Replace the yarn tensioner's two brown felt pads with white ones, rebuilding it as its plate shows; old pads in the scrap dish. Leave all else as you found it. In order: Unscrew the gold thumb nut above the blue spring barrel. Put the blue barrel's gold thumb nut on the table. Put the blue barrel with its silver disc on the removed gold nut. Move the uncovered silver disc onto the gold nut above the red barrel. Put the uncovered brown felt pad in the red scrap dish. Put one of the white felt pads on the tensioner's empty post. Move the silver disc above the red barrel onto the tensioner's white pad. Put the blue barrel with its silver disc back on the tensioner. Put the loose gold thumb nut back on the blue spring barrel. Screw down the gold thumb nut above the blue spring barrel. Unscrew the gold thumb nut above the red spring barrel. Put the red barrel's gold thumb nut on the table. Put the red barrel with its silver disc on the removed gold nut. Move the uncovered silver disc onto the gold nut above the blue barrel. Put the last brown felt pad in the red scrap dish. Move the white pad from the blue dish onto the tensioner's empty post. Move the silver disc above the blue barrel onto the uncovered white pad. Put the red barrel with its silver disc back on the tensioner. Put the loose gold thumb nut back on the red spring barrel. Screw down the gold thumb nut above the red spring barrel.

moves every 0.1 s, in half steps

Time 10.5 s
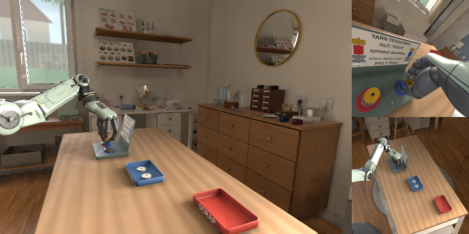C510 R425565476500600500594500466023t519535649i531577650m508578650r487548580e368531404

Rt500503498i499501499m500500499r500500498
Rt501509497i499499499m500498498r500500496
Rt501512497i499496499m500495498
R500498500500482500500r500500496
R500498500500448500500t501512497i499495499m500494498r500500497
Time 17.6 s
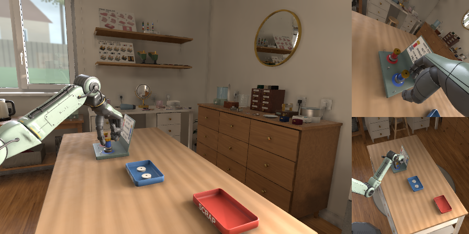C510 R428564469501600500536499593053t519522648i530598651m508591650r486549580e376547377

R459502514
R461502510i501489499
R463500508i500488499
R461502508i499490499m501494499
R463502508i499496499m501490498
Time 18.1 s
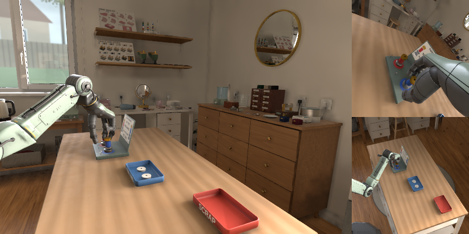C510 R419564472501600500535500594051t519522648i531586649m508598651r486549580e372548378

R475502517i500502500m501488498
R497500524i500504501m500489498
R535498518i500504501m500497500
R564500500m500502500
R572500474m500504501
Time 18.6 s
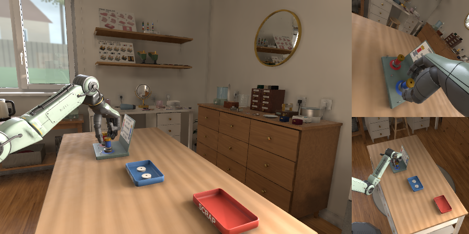C510 R426564475500600499535500594048t519522648i531590650m509589649r486549580e375545381

R559498457
R526498461
R494500474
R476502493
R469500508
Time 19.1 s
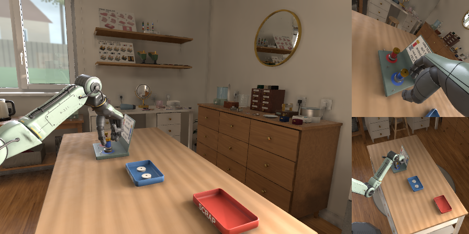C510 R430564468501600500536500593050t519522648i530592650m509590650r486549580e377547377

R465500514
R459500514i502494500
R459500510i502490499
R463500508i501488499
R461502508i500490499
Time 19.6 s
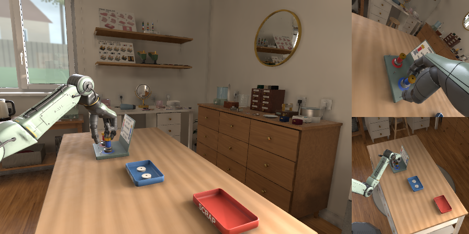C510 R421564472501600500536499593053t519522648i532589650m508599651r486549580e373548378

R463502508m501490498
R475502517i499502500m500488498
R496500526m499489498
R535500518i499504500m499497499
R560500504m500502500
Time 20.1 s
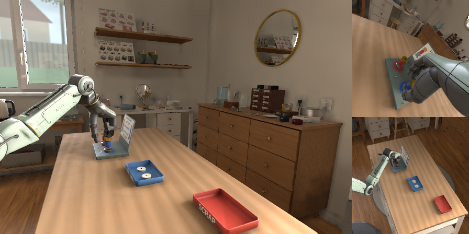C510 R422564476501600499535500594048t519522648i530590650m508587649r486549580e373546381

R544500497m500504501
R514500497
hold
hold
R527500478
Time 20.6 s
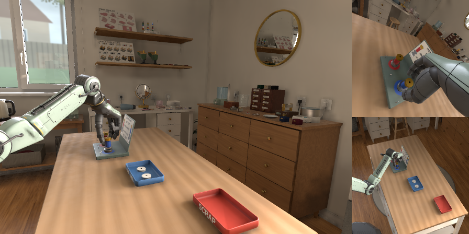C510 R426564475501600500535500594050t519522648i530591650m508591650r486549580e376545381

R549500457
R528500460
R496500474
R476500493
R469500508
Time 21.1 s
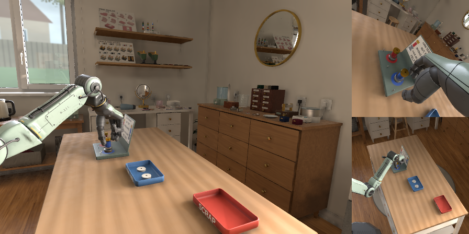C510 R429564468501600500536500593051t519522648i529594650m508591650r486549580e377547377

R465500514
R461500514i502494500
R459502510i502490500
R463502508i501488500
R461502508i500490499m501495499
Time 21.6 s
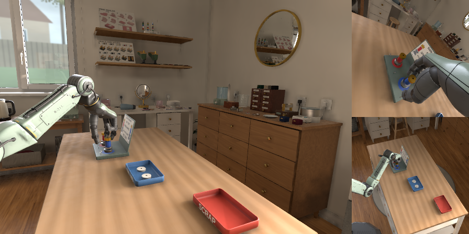C510 R421564472501600500536499593053t519522648i531589650m507599651r486549580e373548378

R463502508i500496499m501490498
R475502517i500502500m501488498
R497500524i500504500m501489498
R535498516m500496499
R566500500m500502500
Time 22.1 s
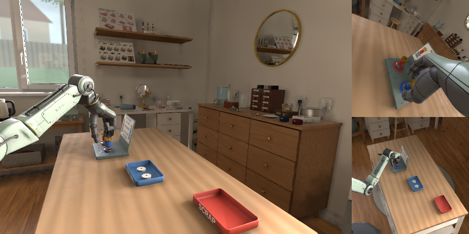C510 R422564476501600500535500594047t519522648i531590649m509587649r486549580e373546381

R572500476m499504501
R557498457
R526498459
R496498474
R476500495
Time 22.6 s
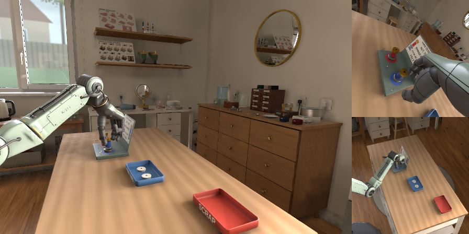C510 R430564467501600500535500594050t519522648i531591650m508591650r486549580e378546377

R469500510
R463502514i501499500
R459502512i501495500
R459500510i501491500
R463500508i500488500
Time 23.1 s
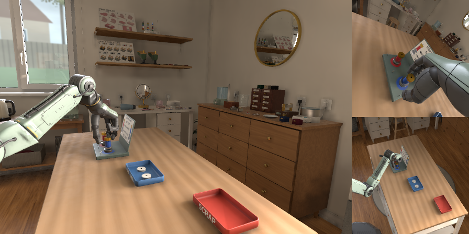C510 R423564471501600500536499593055t519522648i531596650m507596651r486549580e374547378

R461502508i500490499m502495499
R463502508i500495500m502490499
R475502517i500502500m501488498
R499500524i500504500m500489498
R535500518m500497499
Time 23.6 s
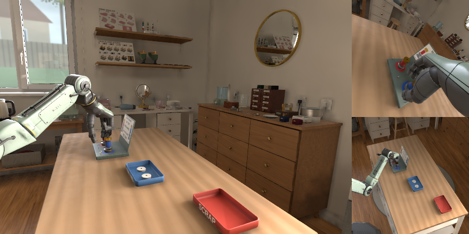C510 R417564475501600500535500594048t519522648i531589650m509588649r486549580e372547380

R564500500m500502500
R570498474m500503501
R559498457m499503501
R526498461
R493500476m500501500
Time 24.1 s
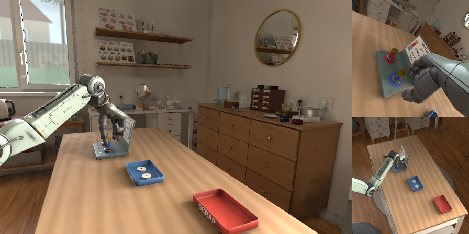C510 R431564468500600500535500594050t519522648i531590650m508591650r486549580e378546378

R476502493
R469500508
R465500514
R459502512i501494500
R459502510i501490500
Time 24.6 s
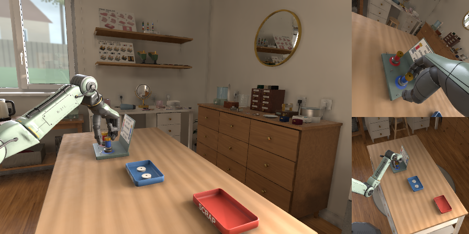C510 R424564470501600500536499593055t519522648i531598650m508594650r486549580e375547378

R463500508i500488500
R461502508i499490499m501494499
R463502508m501490498
R475502517i500502500m500488498
R499500524i500504500m500489498
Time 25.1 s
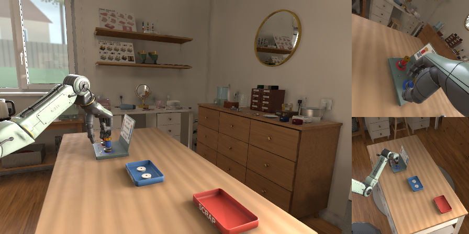C510 R417564474501600500535500594048t519522648i531588650m508589649r486549580e371548379

R535500518m500497500
R564500500i500502500m500502501
R570498474m500504501
R559498457
R526498461
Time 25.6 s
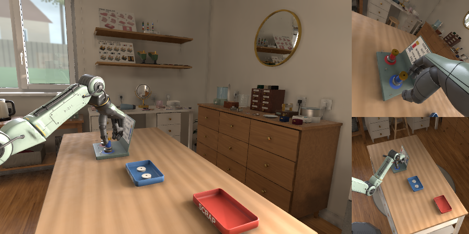C510 R432564470500600500535500594049t519522648i531590650m509590650r486549580e378545379

R493500476
R476502493
R471500508
R465500514
R459500514i502495500
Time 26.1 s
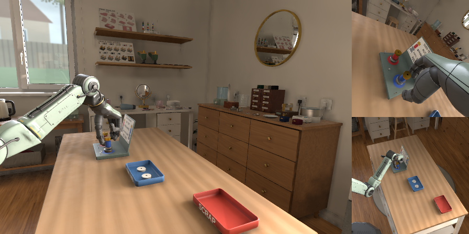C510 R427564469501600500536499593053t519522648i530598650m509591650r486549580e376547378

R459502510i502490500
R463502508i501488499
R461502508i500490499m500494499
R463502508i499496500m501490499
R475502517i499502500m500488498
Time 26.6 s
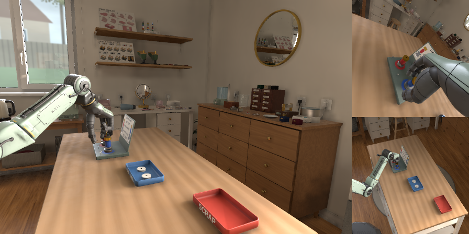C510 R417564473501600500535500594049t519522648i531586650m509594650r486549580e372548378

R497500524i499504500m500489498
R535498516m500496499
R564500500m500502500
R572500476m500504501
R559500457
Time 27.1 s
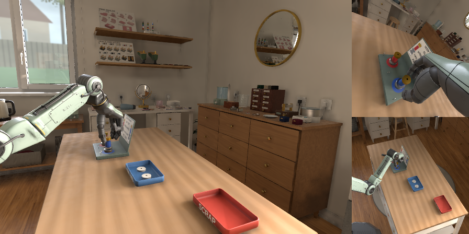C510 R428564473500600499535500594049t519522648i531590650m508589649r486549580e377545381

R526498459
R494498474
R476500495
R473500510
R481502525
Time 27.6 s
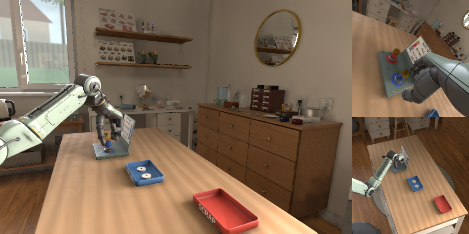C510 R429564469501600500536500593051t519522648i529595650m508590650r486549580e377547377

R490500533i502496500
R495500524i502495500
Ri501498500
R502500500
Ri499501500
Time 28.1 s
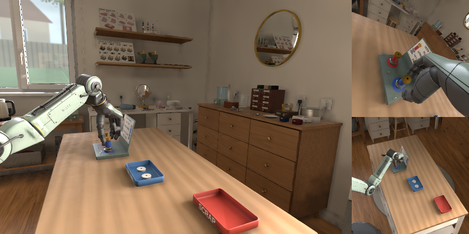C510 R428564473501600500535500594049t519522648i531590650m508590650r486549580e377545380

hold
hold
R491498510
R487498519500506500500
R489498515500532500500
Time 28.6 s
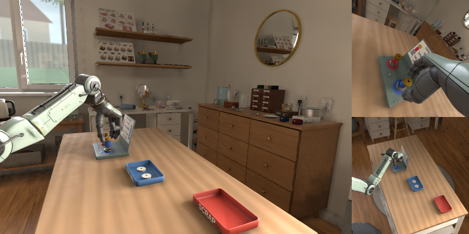C510 R426564475500600500537500593049t519522648i530590650m508590650r486549580e376545382

R496498506500562500500
R498498500500574500500
R500500500500576500500
R500502500500578498500
R500500500500578498500
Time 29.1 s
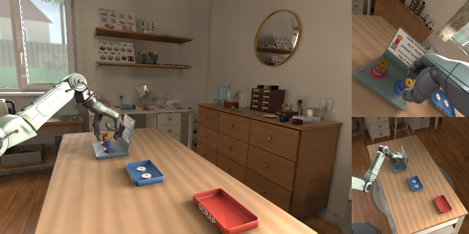C510 R426564476500600500587500550049t519522648i530590650m508590650r486549580e369544387

R500498500498578498500
R500500500498580500500
R500500500500582500500
R500500500498580500500
R498498500498556500500
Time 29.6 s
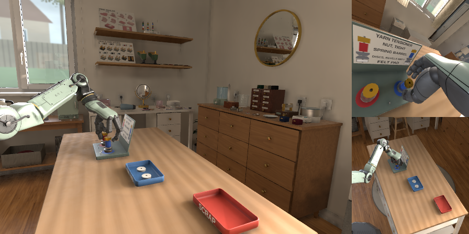C510 R426564476500600501596500472049t519522648i530590650m508590650r486549580e368534401

R500496500498524498500
R500498498
hold
hold
hold
Rt500502500i500498500m500497500
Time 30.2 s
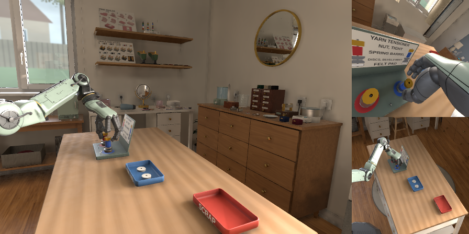C510 R426563476501600500594499466049t519522648i530590650m508590650r486549580e368531404

Rt500505500i500495500m500494500
Rt500508500i500492500m500491500
R500500500t500510500i500490500m500490500
Rt500510500i500489500m500489500
Rt500509500i500489500m500495500
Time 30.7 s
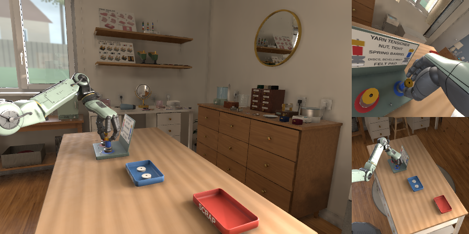C510 R426564476501600500594499467027t519532648i530579650m508578650r486549580e368531404

Rt500502500i500495500m500495500
Rt500499500i500499500m500499500
Rt501503499i500499499m500497499r500500499
Rt501508498i499497499m500496498r500500497
Rt501511498i499496499m500495498r500500496
R500498500t501510498
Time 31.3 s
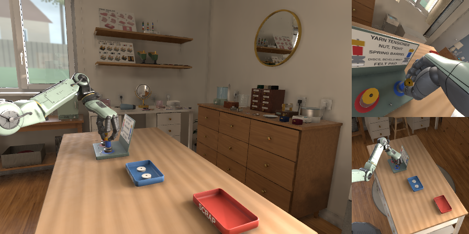C510 R426564476501600500594499467022t520534648i530575650m508575650r487549577e368531404

R500498500500490502500t501510498i500495499m499494498r500500497
R500498500500458502500r500500497
R500498500500430500500r500500497
R500498498502420500500m500495498r500501497
R500498498502420500500
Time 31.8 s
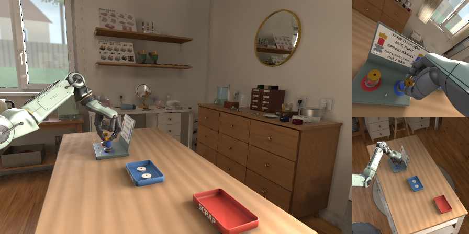C510 R426563476500600500598500519021t520534649i531574650m508575650r486549572e368539394

R500500500500420500500r500501497
R500500500500420500500
R502500498502424500500t500510497r500501497
R502500498502426502500
R500498500502426502500
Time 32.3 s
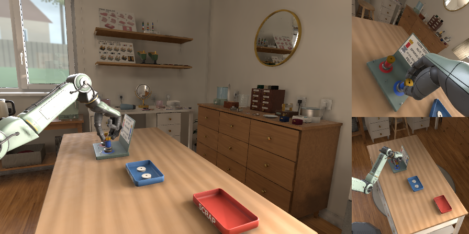C510 R426563476501600499560500580021t520534648i531574650m508575650r486551568e372545383

R500500498502424502500
R502500498500424502500
R502500500500424502500
R502496500500430502500
R502476496502458502500
